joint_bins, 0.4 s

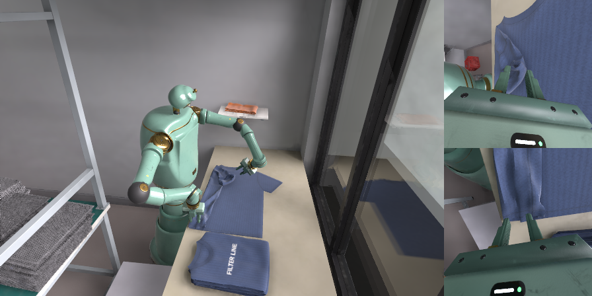R joints 63 78 -98 133 82 -71 158, 269 -294 855, -3 14 -99, 98 19 0, 33. L joints 87 18 -121 66 159 -125 -13, 395 211 886, -68 28 -68, 69 -7 -72, 32. Torso joints 363. Base. Camera 726 -1291 1877, -26 84 -47, 96 30 1

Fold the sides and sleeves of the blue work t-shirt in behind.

129 125 129 126 129 127 129 77 128 128 128 128 128 128 128 74 128 128 128 128
